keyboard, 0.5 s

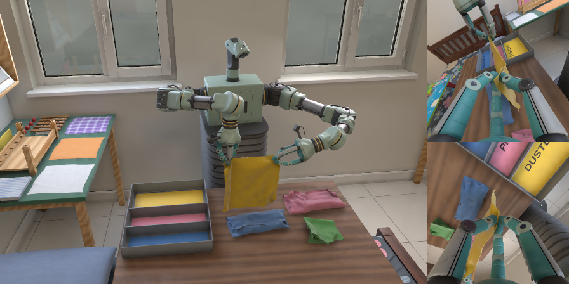R 43 721 1207, -5 100 -1, -13 0 99, 0, tips 0 -9 147, 5 4 148, -5 4 148. L 238 731 1230, -94 31 -13, -16 -9 98, 0, tips 0 9 148, 8 -2 149, -1 -5 147. Base. Camera 973, -1 47 88, 100 2 0

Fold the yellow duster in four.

R> a4 f30 w32 z35 L> a4 f30 w31 z9
